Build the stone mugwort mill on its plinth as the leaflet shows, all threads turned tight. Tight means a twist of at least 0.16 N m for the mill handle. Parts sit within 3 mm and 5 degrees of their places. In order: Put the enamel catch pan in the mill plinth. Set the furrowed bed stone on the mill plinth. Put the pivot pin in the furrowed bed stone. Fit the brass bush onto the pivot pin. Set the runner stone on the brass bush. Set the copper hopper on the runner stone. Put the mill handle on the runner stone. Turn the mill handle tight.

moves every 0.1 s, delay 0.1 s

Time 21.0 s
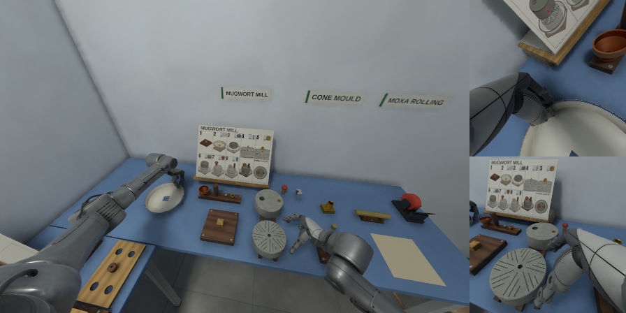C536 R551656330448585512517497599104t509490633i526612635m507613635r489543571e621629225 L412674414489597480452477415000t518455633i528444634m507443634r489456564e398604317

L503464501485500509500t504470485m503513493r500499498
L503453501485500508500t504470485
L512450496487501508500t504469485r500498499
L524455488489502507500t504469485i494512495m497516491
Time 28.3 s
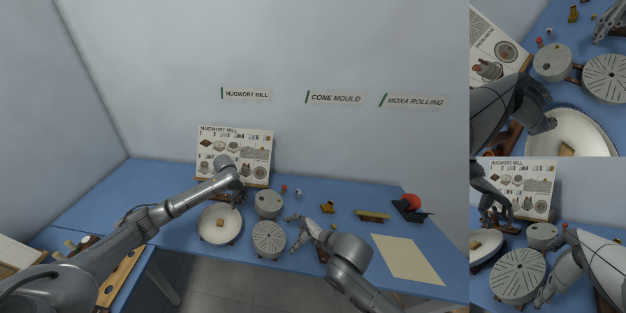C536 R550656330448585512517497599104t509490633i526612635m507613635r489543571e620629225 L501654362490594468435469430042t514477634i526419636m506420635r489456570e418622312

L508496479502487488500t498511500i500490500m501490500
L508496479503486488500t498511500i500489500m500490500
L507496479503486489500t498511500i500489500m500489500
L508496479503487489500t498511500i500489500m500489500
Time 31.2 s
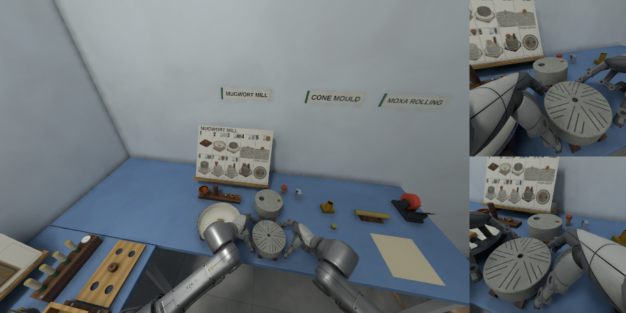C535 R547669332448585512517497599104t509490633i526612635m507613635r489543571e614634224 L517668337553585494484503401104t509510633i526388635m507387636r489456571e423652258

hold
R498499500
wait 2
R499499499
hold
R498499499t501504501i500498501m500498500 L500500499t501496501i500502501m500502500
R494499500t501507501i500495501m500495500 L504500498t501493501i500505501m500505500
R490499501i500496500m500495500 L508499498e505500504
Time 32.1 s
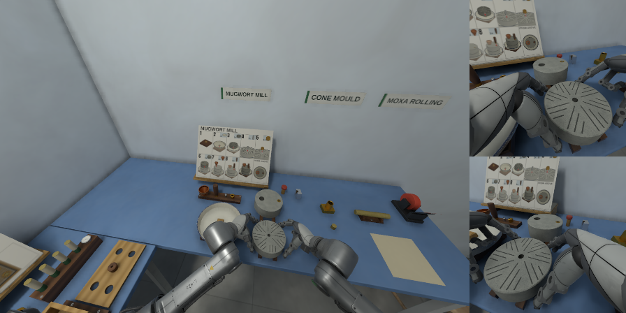C535 R547669332448585512517497599103t509492634i526611635m506612635r489543571e613635225 L517669337553585494484503401103t509508634i526389635m507389635r489456571e424652258

R488499501t501504500i500503499m500495500 L511498498t501496500i500504500m500505500e504499507
R485499500t500499500m500495500 L511499497t500501500i501499500m500505500e503499509
R483499500m500495500 L513499496m500505500e503499509
R483499501m500495500 L513499496m500505500e504499509
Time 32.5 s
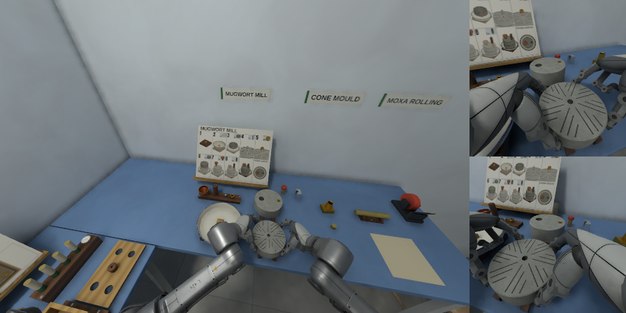C535 R544668333448585512517497598102t509491633i523613634m506605635r489543571e611636226 L520669337552585494484503401102t509509633i523388634m507395635r489456571e424651260

R487500500t501513503i503494502m501498500 L510499497t501486503i501509502m501502500
Rt501516504i503492503m502496501r500500498 L508499497500501499500t501471504i501516504m501510500r500500498
R490499499t501517504i503492503 L507498496t502458504i501522505m501516500r500500497
R490497499t501516504m502495500r500501498 L507496496t502455503i501523505m501518500r500500497
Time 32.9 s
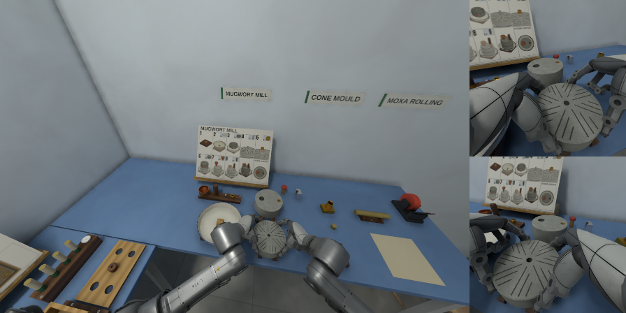C535 R542668333449585512518496598104t508486631i522616633m505606635r489543570e609638227 L522669337552585494483503401104t508513632i523386634m505395635r489456570e424651263

R490494499t501516504r500501498 L507492497t502456503r500500497
R490489499 L507488497t502456502m502517499r500500497
R490483499 L507482497t502456502r500500497
R490478500t501518504 L506477497t502456502r500499497
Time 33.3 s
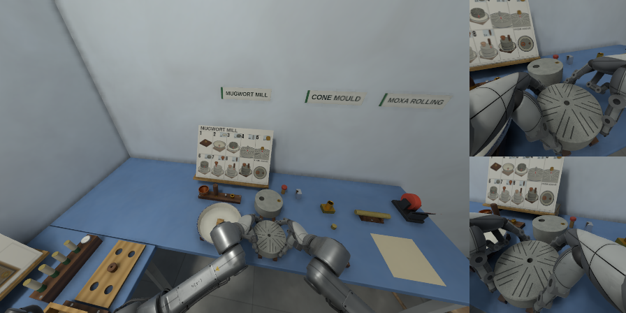C536 R542666333449585512517497598104t508485631i522617633m504607635r489544568e610637227 L522667336551586494483503401104t509512632i523387634m504396635r489456566e424651263

R485472501t501519504i504490503m502493500r500500499e501497517 L501470499t502457502r500499497
R478469504t501521505i504490504m502492501 L494467502t502457502r500499497
R463476509t501522505i503489504r500500499 L479475507t502457502
R450487513t501523505m503491501r500500499 L466487511t502457502r500499498e472492508
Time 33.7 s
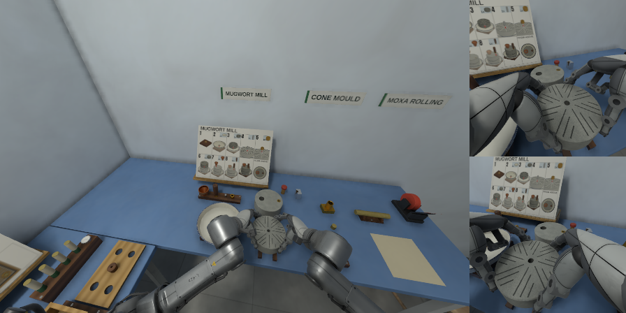C536 R539658334449585512517497598104t508485631i522617633m504607635r489544567e610636232 L519658337551586494483503401104t509511632i523386634m504395635r489455562e423650266

R444493514t501523504i503488504 L460493513t502457502e465490505
R443494515t501523504r500500499 L459494513t502457502r500499499e465489503
R444495514t501523504 L460495512t502457502m502517499e465488501
R445495514t501524504i503487504m503490500 L461496512t502457502e466487500
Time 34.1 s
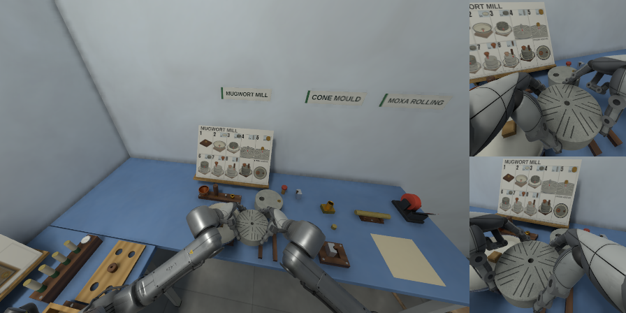C536 R518655340449585511517497598104t508486631i522618633m504607635r489544566e593643247 L499655344552585494483503401104t509511632i522386634m504396635r489454560e404644267

R445495514t501524504m503489500 L462495512t502457502e467485500
R446494514t501524504r500500499 L462495511t502457502e468484500
R450494513t501524504 L467496510t502457502e472484499
R457495510t501524504e472496526 L473496508t502458502
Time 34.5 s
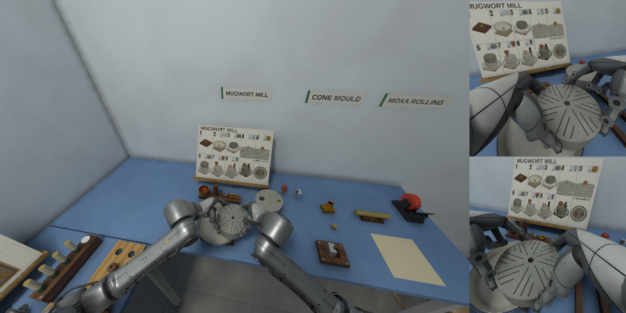C536 R501655346449585511517497599104t508486632i522618633m504608635r489544565e580645255 L482655349552585494483503401104t509511632i523386634m504396635r489454560e391638266

R467497507t501524504e488491526 L483498505t502457502
R476499504t501524504e496490523 L493500502t502457502
R485499502t501524504e497494514 L502500499t502458502
R491499500t501524504 L507500497t502457502
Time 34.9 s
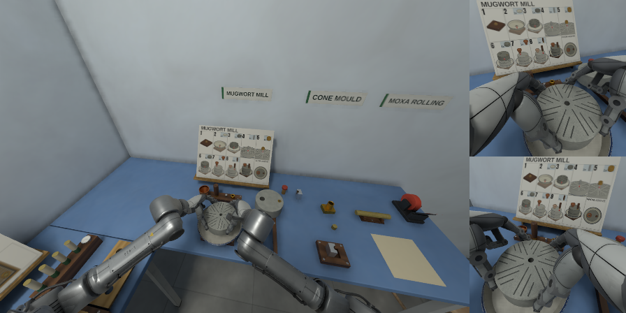C536 R490657350449586511517497599104t508487632i522618633m504608635r489544565e576642264 L470657353552585494483503401104t509511632i522386634m504396635r489454560e383633265

Rt501524504 Lt502457502
Rt501524504 Lt502458502
R492494499t501524504 Lt502458502
Rt501524504 Lt502458502
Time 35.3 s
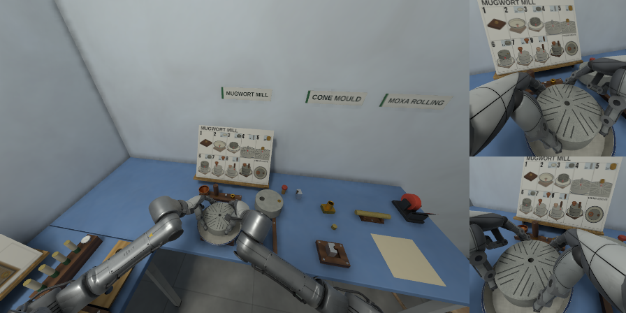C536 R489658350449585511517497599104t508487632i522618633m504608635r489544565e576642264 L470658353552585494483503401104t509511632i522386634m504396635r489454560e383633264

R493494499501500501500t501524504 L509496496500500498500t502457502
R492495498501500499500t501524504 L509498496500500496500t502457502
R492495498501500497500t501524504 L509499496500500494500t502458502
R492496498501500497500t501524504 L508500496500500495500t502457502
R492498498t501524504 L508501496500500496500t502457502
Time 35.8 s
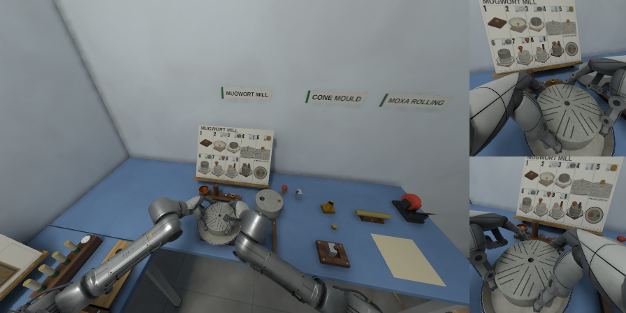C536 R489658350453587511517496599104t508487632i522618633m504608635r489544565e575642266 L470659353555583494484504401104t509511632i523386634m504396635r489454560e383633262

R492500499t501524504 L509501496t502457502
R493500499t501524504 L510500496t502458502
R492500499t501524504 L509500496t502458502
R492500499t501524504 L509501496t502458502
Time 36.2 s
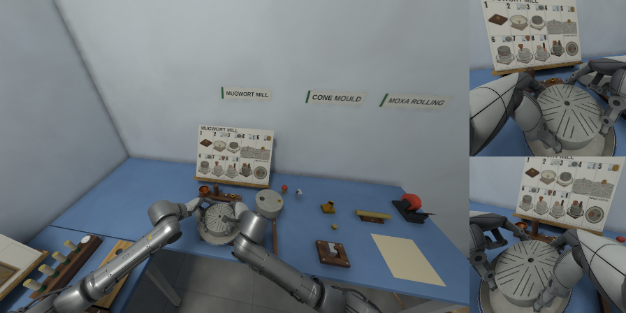C536 R489660350454588511517496599104t508486632i523618633m504608635r489544565e575642265 L470661353556582494484504401104t509511632i522386634m504396635r489454560e383634261

R492500499t501524504 L508501496t502458502
R491500499t501524504 L508501496t502458502
R491500499t501524504 L508501497t502458502
R491501499t501524504 L508501497t502458502
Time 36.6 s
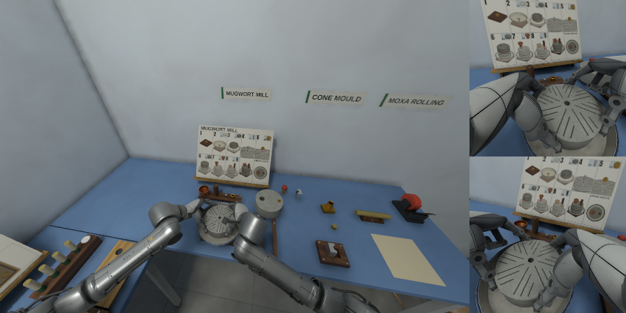C536 R489662350454588511517496599104t508486632i523618633m504608635r489544565e575642264 L469663353556582494484504401103t509510632i522386634m504396635r489454560e383634261

R491501499t501524504 L508501496t502458502
R491502499t501524504 L508503496t502458502
Rt501526504i502486505m502488500 Lt502458502
R500499499500500500500t501527504i502485505m502487500r500501500 L500499499500500500500t502458502
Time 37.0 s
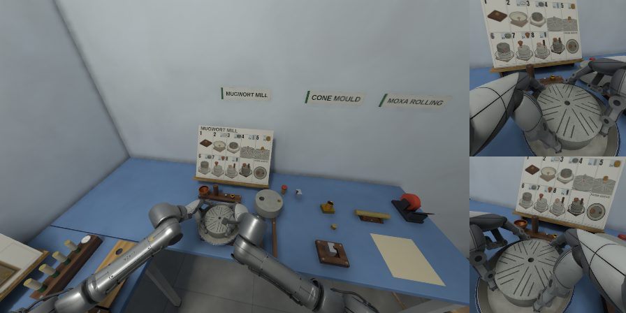C535 R489663351454588511517496599104t508487632i523618632m504608635r489544565e574643265 L469664354557582494484504401104t509511632i523386634m504396635r489454560e383635261

Rt501528504i502484505r500501499 Lt502458502
Rt501528504i501483505m502486500 L503499499t502459501i500523504
Rt501530504i500483505m501486500 Lt502461501
Rt502531504i500483505m501485500 Lt502461501m501512500
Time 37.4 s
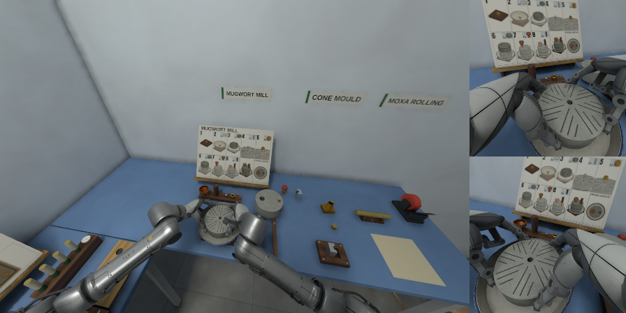C536 R490663350454588511517497599104t508488632i525618633m505607635r489545564e575642264 L468664354556583494484504401097t509507633i525388635m505400635r489454560e383634262

Rt502533504i500482505r500500499 Lt502461501
Rt502529504i500484505 Lt501466502i499520504m501511500
R502499498t501513503i500493503m501494501 L502499498t500484502i499509502m500505500
R509499497t500499500i500501500m500501500r500500501 L499499498t500499500i500499500m500500499
R511500497 L498499499t500501500m500499500
R508500498 L499499499i501499500m500498500
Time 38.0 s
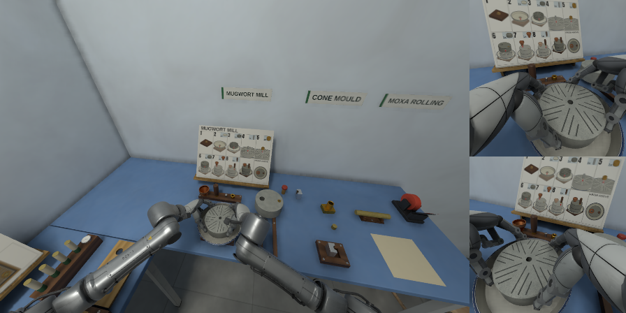C536 R492663350454588511516496599104t509489633i525618633m505607635r489545564e577643263 L468664354556582494484504401097t509507633i525387634m505400635r489454560e382633261

R507497498i500499500m500506500r500499503 L496497500i500499499m500498500
R508493498t500501500i501496501m501505500r500499505 L492493500t500502500m500497500
R511486497t500502501i501496502r500499505 L490485500t500502500m500493500r500501503
R512478497t500502501i501497502r500499504 L490478501i501498499m501491500r500502506
